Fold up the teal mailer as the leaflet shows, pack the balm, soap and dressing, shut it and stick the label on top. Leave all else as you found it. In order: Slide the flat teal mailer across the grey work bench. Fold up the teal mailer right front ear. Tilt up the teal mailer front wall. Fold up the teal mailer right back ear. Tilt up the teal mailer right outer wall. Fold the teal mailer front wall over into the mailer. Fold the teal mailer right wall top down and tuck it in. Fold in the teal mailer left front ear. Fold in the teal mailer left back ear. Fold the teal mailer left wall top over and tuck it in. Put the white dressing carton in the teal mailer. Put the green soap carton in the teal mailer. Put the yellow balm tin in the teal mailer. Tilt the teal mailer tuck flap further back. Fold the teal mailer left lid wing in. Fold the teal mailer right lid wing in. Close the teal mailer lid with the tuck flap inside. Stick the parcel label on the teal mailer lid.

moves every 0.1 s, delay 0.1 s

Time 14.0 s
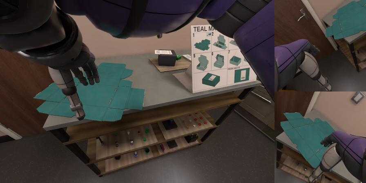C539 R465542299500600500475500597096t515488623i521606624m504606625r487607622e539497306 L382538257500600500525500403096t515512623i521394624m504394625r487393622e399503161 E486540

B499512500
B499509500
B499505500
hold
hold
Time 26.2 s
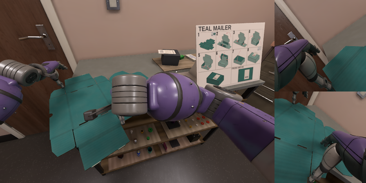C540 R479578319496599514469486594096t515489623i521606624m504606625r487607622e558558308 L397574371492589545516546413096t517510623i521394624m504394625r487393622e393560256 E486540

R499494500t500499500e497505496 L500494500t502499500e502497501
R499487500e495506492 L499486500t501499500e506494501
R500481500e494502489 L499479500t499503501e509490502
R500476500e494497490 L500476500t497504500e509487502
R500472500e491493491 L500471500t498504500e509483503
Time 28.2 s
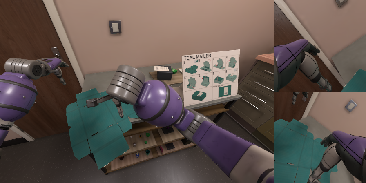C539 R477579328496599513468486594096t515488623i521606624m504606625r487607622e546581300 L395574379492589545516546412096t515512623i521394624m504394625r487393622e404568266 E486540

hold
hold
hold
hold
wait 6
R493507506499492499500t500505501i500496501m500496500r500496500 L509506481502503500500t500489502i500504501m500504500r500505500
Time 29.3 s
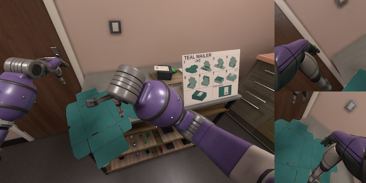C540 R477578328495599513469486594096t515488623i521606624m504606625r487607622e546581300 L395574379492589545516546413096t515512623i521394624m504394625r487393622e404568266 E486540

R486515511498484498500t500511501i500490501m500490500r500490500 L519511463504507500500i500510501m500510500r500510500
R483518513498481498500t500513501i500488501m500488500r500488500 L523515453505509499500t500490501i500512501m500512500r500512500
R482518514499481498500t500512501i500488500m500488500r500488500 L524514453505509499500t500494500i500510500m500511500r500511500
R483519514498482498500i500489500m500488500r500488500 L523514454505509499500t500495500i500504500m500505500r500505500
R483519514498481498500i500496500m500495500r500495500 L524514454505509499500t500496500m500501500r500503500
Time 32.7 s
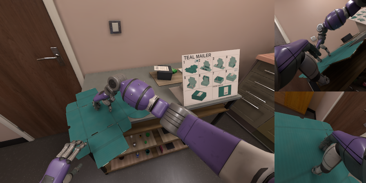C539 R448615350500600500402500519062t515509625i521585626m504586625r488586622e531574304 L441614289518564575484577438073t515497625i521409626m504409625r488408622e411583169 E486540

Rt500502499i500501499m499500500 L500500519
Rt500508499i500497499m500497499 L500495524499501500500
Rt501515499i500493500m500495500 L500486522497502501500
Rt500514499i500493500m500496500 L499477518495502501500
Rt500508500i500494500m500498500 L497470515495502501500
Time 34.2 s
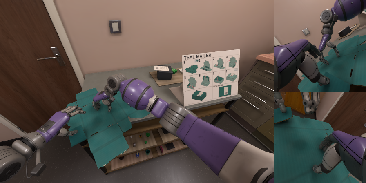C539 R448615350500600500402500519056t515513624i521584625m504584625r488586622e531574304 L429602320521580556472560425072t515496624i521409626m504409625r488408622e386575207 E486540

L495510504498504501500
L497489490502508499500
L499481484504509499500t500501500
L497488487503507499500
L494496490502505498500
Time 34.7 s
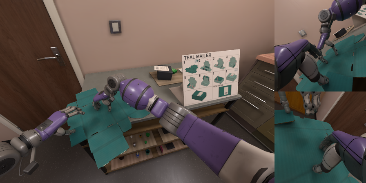C539 R448615350500600500402500519056t515513624i521584625m504584625r488586622e531574304 L428601318527579555464561429071t514495624i521409626m504409625r488408622e376555211 E486540

L491498491502504498500t500502500
L494499490501505498500t501502500
L496499491501505498500
L494501490503506498500
L488508486506509497500
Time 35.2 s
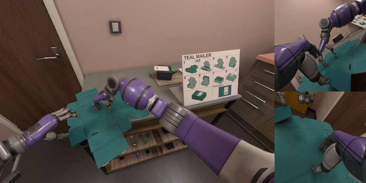C539 R448615350500600500402500519056t515513624i521584625m504584625r488586622e531574304 L424599313534576555460565435073t515497624i521409626m504409625r488408622e374545211 E486540

L486518484507512495500
L490531488507513494500
L500535497506512494500
L512527506504508496500
L518512511502504498500
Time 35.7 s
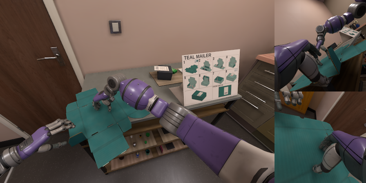C539 R448615350500600500402500519056t515513624i521584625m504584625r488586622e531574304 L422611308551566555455575452073t515497624i521409626m504409625r488408622e376553218 E486540

L516493511500501501500
L513480510497500503500
L511472509495500505500t500498500
L513470511494500506500
Rr500499500 L517473514493500506500t499493501
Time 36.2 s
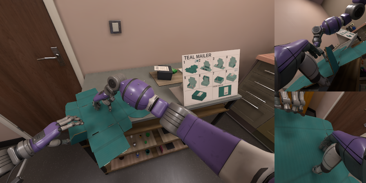C539 R448615350500600500402500519059t515510625i521583625m504583625r488586622e531574304 L429605313549570552451571450078t516502624i521409626m504409625r488408622e375549219 E486540

Rt500498500i500503501m500503501r499500500 L521478517492500507500t498492501
Rr500501500 L522484518493500507500t498491501
Ri500504501m500504501r500501500 L519490515495500505500t498489501
Ri500505500m500504500 L512494510497500503500t498488501
Ri500505500m500505500 Lt499486501
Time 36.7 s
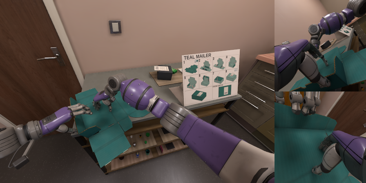C539 R448615350499600500402499519059t515509625i521583625m504583625r487586622e531574304 L438598319541580543444560442079t515503624i521409626m504409625r488408622e374545225 E486540

Rt501498499 Lt499486501
Ri500506500
Lt500488500
Ri500507500 Lt501489500
Rt500501500m500501501
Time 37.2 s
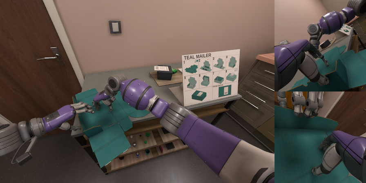C539 R448615350499600500402499519063t515507624i521583625m504587625r487586622e531574304 L438597320540581542443558442072t514496624i521409626m504409625r488408622e374544226 E486540

Rt500501501i501507500
Ri501508500 L500499501t501493500
Rm500500501 L496491502497501502500t502494500
L489481503494501506500
Rt500502500i499496500 L482481515491499509500t502496500
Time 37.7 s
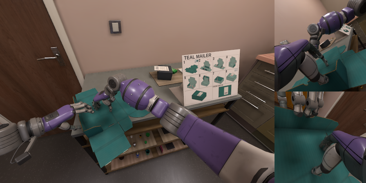C539 R448615350500600500402500519067t515507624i522591625m504586625r487586622e531574304 L438596319540582541443557441069t514494624i521409626m504409625r488408622e374542227 E486540

Rt500503500i499495500 L476490530487498511500t501499500e508459535
R501499500 L473498542485498513500t500506500
R501486500i500497500 L473503547486498514500t499507500e523467555
R505475496501502502500t500501500i500498500m501500501 L486508544486497514500e527479554
R512470490503503506500t500499500m500499500 L502514540486497514500e534485556
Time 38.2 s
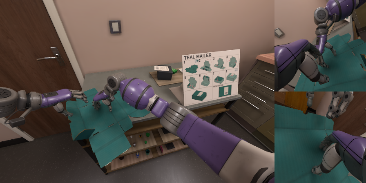C540 R449611349501600500402500519063t515509625i521586625m504587626r487586622e533573304 L424592337518596520435527429071t515495624i521409626m504409625r488408622e383520250 E486540

R520480485504505510500 L515523534487498512500e536496553
R525490482505506514500m500499499 L519529530488499511500
R527499480505507515500e551528478 L514537519492499508500e525522532
R528499478506507515500 L507541509
R527499478506507515500 L501538500
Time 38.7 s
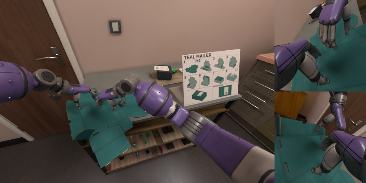C540 R459603341479597511407477528062t515508625i521585625m504586625r487587622e556585295 L429607351499600500434499425072t515497624i521409626m504409625r488408622e398526271 E486540

R526499478506506515500 L500527499
R528500478506507516500 L501517500
R527501479506507515500
R526502480506507515500 L500508498
R525501481506506515500 Lm499497501
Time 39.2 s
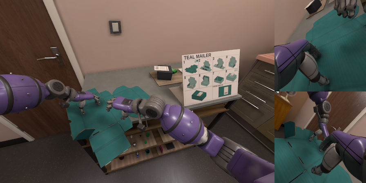C539 R472602330456586526421449535062t515508625i521585625m504586625r487587622e577595274 L429615352500600501434501425072t515498624i521410626m504411625r488408622e398530273 E486540

R526501479506507515500
R526501479506507515500 Lm499496501
R522511483505506514500
R517523487505505512500
R508531494503504507500 Lt500498501m500495501
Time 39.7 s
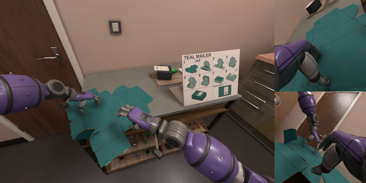C539 R485604320439568540442427536063t515508625i521585625m504586625r487587622e590596250 L429615352500600501434501425072t515498624i521410626m504411625r488408622e398530273 E486540

R500532499501502503500
R497523502 Lm500494501
R498510502 Lt500498500
Lt500501500
R500501501 Lt500497500i500502500m500499500
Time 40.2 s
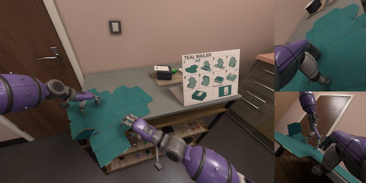C539 R486614319437564543447423536063t515508625i521585625m504586625r487587622e590596249 L429615352499600501434500425072t515498625i521409626m504411625r488408622e398530273 E486540

R500501502 Lt500492500i500505500m500501500
R495500508500499500500
R488499515500498500500 Lt500493500i500504500
R486491518499498499500 Lt500495500i500502500m500500501
R488482515498497497500 Lt500496500i500501500m500499500
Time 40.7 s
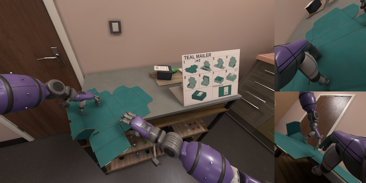C539 R482613324436565542446424535063t515508625i521585625m504586625r487587622e587597255 L429615352499600501434500425070t515496624i521411625m504412625r488408622e398530273 E486540

R490474512498497496500 Lt500497500
R491470511498497496500 Lt500498500
R488472514498498496500t499502500 Lt500499500i500500501
R485476519498498496500
R482483524497498496500 Li500499500
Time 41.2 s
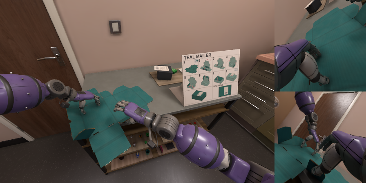C539 R476600331439571536439429535064t515506624i521585625m504586625r487587622e583595268 L429615352500600501434501425070t515496624i521411626m504411625r488408622e398530273 E486540

R481491526497497496500t499503500
R481499527498497497500 Lt500500501m500499501
R481506527498498497500
R483512523498499496500t500503500e481495519
R487516518499499496500e484496514
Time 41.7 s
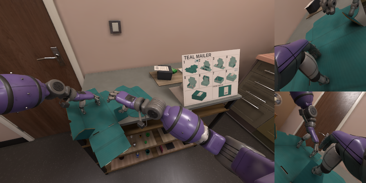C539 R466600344443576530433435536062t515508624i521585625m504586625r487587622e573591283 L429615352499600501434500425071t515496625i521410625m504411625r488408622e398530273 E486540

R490519513499498497500e489496511
R491519511499498498500e492496510
R498505502499498499500e502494506
R508486489500496501500e516492501
R517477477501494503500t500499500e529488496
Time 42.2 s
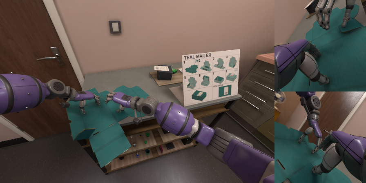C539 R465603345444578527429437533060t515510624i521585625m504586625r487587622e572588287 L430615352499600501434500425071t516496625i521410625m505411625r488408622e399530273 E486540

R520479471502492504500
R519488472502492505500t500498500
R517498474501492505500
R516505477501493505500
R515507480501494504500 Lt500499499i500501500
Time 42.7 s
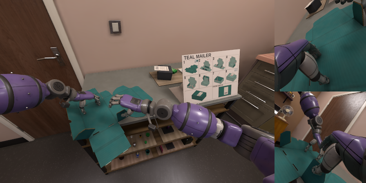C539 R473598332435573522431431522062t515509624i521585625m504586625r487587622e586580285 L429615352499600501434500425071t515496625i521410625m504411625r488408622e398530273 E486540

R514516480501493504500
R511527478501490505500 Lt500499500
R508534479501489506500
R504537483501490506500
R491527488501493504500r500499500 Li500499500
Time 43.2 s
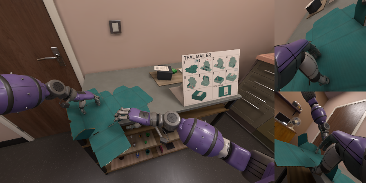C539 R479611320425565511435424509062t515508624i521585625m504586625r487587622e586593267 L429615352499600501434500425071t515496624i521411625m504411625r488408622e398530273 E486540

R477512492
R476493495500499498500
R483480498499500496500
R488472502499500494500
R488470508499500492500 Lt500499500
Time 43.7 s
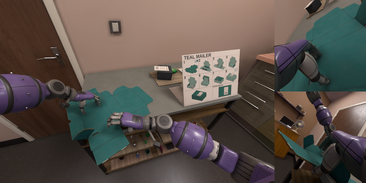C539 R470608317427568509432427508066t515505624i521585625m504586625r487586622e583591274 L429615352499600501434500425071t514497624i521410625m505411625r488408622e398530273 E486540

R485473514499500489500t500504500 Lt501499500
R482478519498500487500t500505500
R481485522498500487500e482469541
R481491522498501488500t500506500
R487495516499501492500t499507500
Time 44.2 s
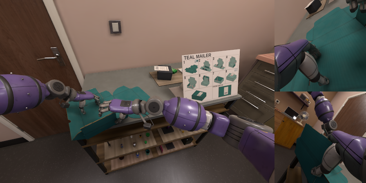C539 R462599326443582507418443509065t516505624i521585625m504586625r487586622e578575296 L429615352499600501434501425072t514497624i521410625m505411625r488408622e398530273 E486540

hold
Rt497507500
Rt497507500
hold
R505503494500499502500t496507500
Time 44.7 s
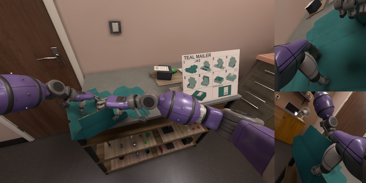C539 R461598328446584507417446510063t517507624i521585625m504586625r487586622e576574297 L429615352499600501434501425072t514497624i521410625m505411625r488408622e398530273 E486540

R513507486501499505500
R522507485501500505500t497505500i500501500
R528502490t498502500
R529493503499500497500t499500500
R527485515498499491500t499498500i500499500 L500507498
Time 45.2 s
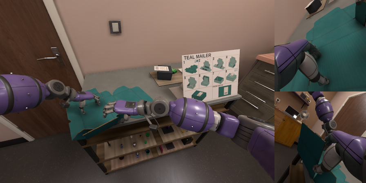C539 R473599323443582507419443510058t513513624i521586625m504586625r487586622e587573291 L429615352499600501434501425072t514497624i521410625m504411625r488408622e398530273 E486540

R519480527498498486500t501496500 L499496498
R512481535498497483500t502495500 L499481499
R507490538498498482500 L500463499500500499500t500501500
R507500541498499482500 L500452496501501498500t500501500
R507510537499499485500e476486521 L499461489503502496500
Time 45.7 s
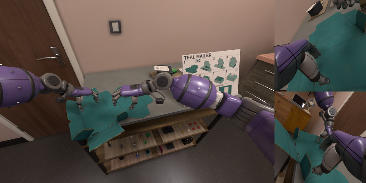C540 R481593340469595502405469508062t515508624i521585625m504586625r487586622e581562301 L429602351501600501434501425072t515497624i521410625m504410626r488408622e396522269 E486540

R503508521500500491500i500501500e486492511 L499482490503501496500
Re496498503
R500500500
L501501500
hold
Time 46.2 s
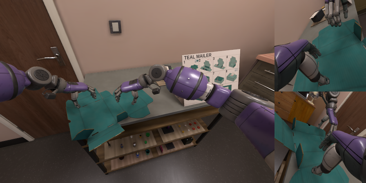C540 R482595346476597502403476508063t515508624i521586625m504586625r487586622e577560304 L429597348504600504433506426072t515497624i521410625m504410626r488408622e393520265 E486540

hold
R501505506500500498500 L500497494502501498500
R502509513499500496500 L500495488503502496500
R501511515499500494500 L499493486504502495500
R501512516500500493500 L499494485505502495500
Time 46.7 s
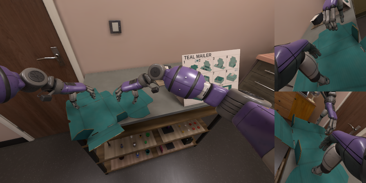C540 R483598350481598501402481508063t515508624i521586625m504586625r487586622e574560306 L430595344509599508432512427072t515497624i521410625m504410626r488408622e389520260 E486540

R503519526500500490500 L499494475507503492500
R504526534499500488500 L498494466510504489500
R503532527499500490500 L497494461512505487500
R501533513500500495500 L498494461512505487500
R502529504 L499494461512505487500
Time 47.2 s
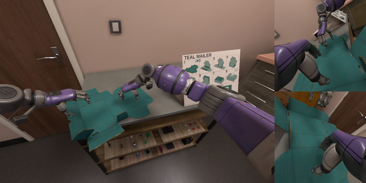C540 R485610362497600500400497508063t515508624i521586625m504586625r487586622e562560310 L430592330525594523432534436072t515497624i521410625m504410626r488408622e379528243 E486540

R501522501 L498496461512505487500
R500512501 L493502462511506487500
L490511466510507487500
L493523477509506488500
Rt498502500 L498532488506505491500
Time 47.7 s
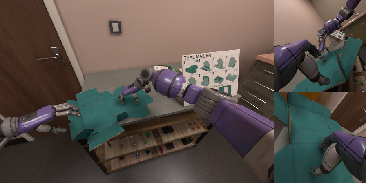C539 R484615363498600500400498508065t516506624i521586625m504586625r487586622e559562310 L427594310550578538438563454072t515497624i521410625m504410626r488408622e374542219 E486540

Rt498503501 L506533499503503495500
L511529506
L509518507
Rt497504500
R502511499500500502500t497504500
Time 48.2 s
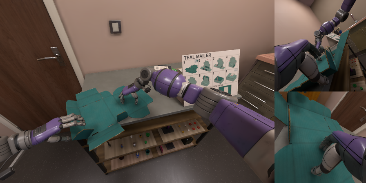C539 R484615363499600500400499509064t516507624i521586625m504586625r487586622e558562310 L431605311555574539439567457072t515497624i521410625m504410626r488408622e375549224 E486540

hold
Rt497504500
L500499502
Rt496504500 L504492506499500502500
L508483510497498504500
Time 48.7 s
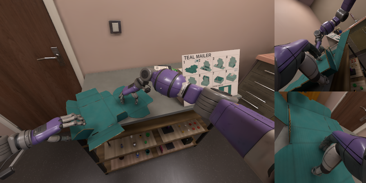C539 R485615363499600500400499509064t516507624i521586625m504586625r487586622e559562310 L431604312554575538439566457072t515497624i521410625m504410626r488408622e375549224 E486540

Rt496505501 L510473512496492504500
Rm499499501 L510467512496486504500
L510467512497483504500
Rt496505500 L512468514497482503500t500498500
Rt496506500 L513472515497484502500
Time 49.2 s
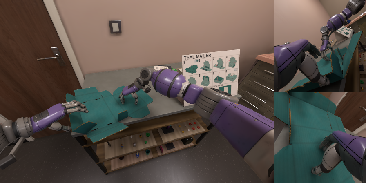C539 R484615363499600500400499509064t515507625i521586625m504585626r487586622e559562310 L436588318538581544447558439074t515499624i521410625m504410626r488408622e374540221 E486540

L513474516497484502500t501497500
Rm501500499 L514475517497484502500t501496500e503468522
L515477518496483502500
L517481518495482502500t500495501
Rt496506500 L517482519495482502500
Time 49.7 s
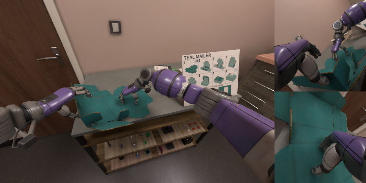C539 R485615363499600500400499509063t515507625i521586625m504585625r487586622e559562310 L442577325523585548464553423075t515499624i521410625m504410626r488408622e375527229 E486540

L516485519495483501500t501494501
L516487520495483500500
L516491519495483498500t502493501e522479539
Rt496506499 L516493519494483498500e524480538
L515494519494483497500t503492501e526483536
